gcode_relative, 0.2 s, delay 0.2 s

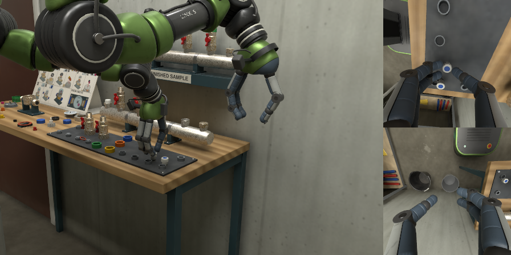R 379 -335 195, 0 0 -100, -8 100 0, 37, tips 0 -28 146, 12 27 147, -12 27 147. L 398 -28 38, 0 0 -100, 100 9 0, 17, tips 0 18 145, 12 -16 146, -12 -16 147. Base. Camera -298 -688 375, 77 58 -28, 61 -79 3

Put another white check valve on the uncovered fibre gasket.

T2 G91 G1 X0.0 Y0.0 Z0.0 A0.0 B0.0 C0.0 S16.9
